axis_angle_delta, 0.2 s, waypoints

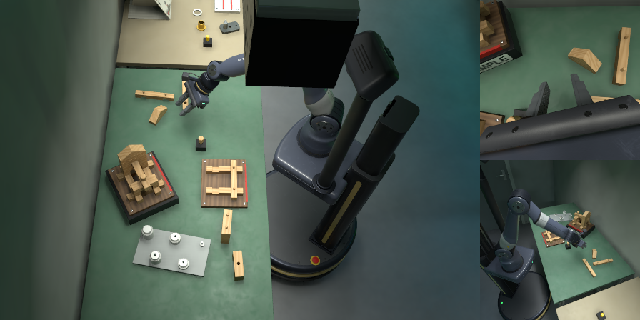R 533 264 117, 38 51 -77, 84 -54 6, 39. Base. Camera -203 1100 1620, 24 -45 -86, -81 -58 8

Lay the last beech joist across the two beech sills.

position: 4.5 -1.4 -0.5; rotation: 0.18 -0.05 -0.98 9.2
base: 0.0 0.0 0.0
